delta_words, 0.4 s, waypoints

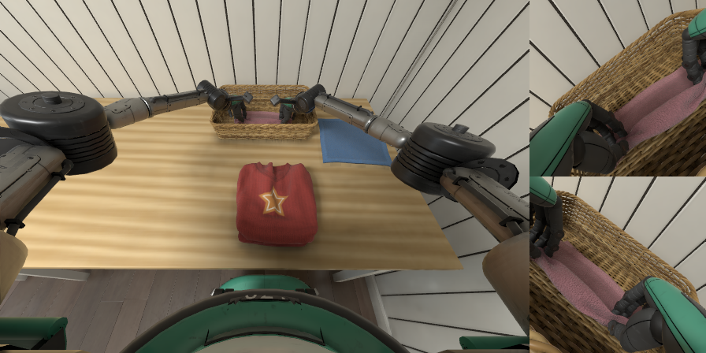R 74 465 597, -15 98 10, -17 -13 98, 2, tips 16 42 122, 19 59 126, 4 59 126, -13 52 122, -28 53 109. L -95 458 602, 14 98 11, -16 13 -98, 0, tips 20 -46 122, 24 -62 126, 3 -57 125, -12 -54 121, -27 -56 109. Base. Head 0 49. Camera 498, 0 82 57, 100 0 0

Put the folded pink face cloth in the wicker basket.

R down 5 near 3 tipnear 2 close 2t503528485i501479491m501489494r500500500l500500500 L down 5 near 3 tipnear 2t499475486i496521491m501508496r500499500l500500500 B500500500 E500500
